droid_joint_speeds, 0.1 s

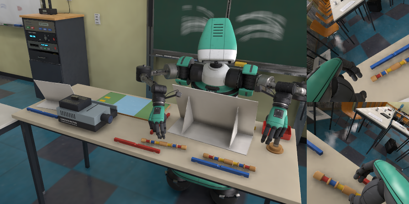R joints 113 42 -89 87 78 -58 44, 684 -110 58, -2 21 -98, 99 16 1, 34, tips 15 22 125, 24 71 125, 7 71 125, -10 40 66, -21 39 60. L joints 119 62 -81 84 85 -77 26, 644 337 143, -8 -11 -99, -100 -1 8, 31, tips 15 -24 124, 24 -70 125, 6 -70 125, -10 -40 66, -21 -39 59. Torso joints 111. Base. Camera 1661 275 715, -83 -37 -42, -42 91 2

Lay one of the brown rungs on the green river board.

[-0.01, 0.00, -0.01, 0.01, -0.01, 0.01, 0.01, 0.65, 0.000, 0.000, 0.000, 0.000, 0.000, 0.000, 0.000, 0.000, 0.000, 0.000, 0.000, 0.000, 0.000, 0.000, 0.000, -0.24, 0.01, -0.33, 0.08, -0.16, 0.73, 0.17, 0.65, 0.000, 0.000, 0.000, 0.000, 0.000, 0.000, 0.000, 0.000, 0.000, 0.000, 0.000, 0.000, 0.000, 0.000, 0.000, 0.005, 0.000, 0.000, 0.00]
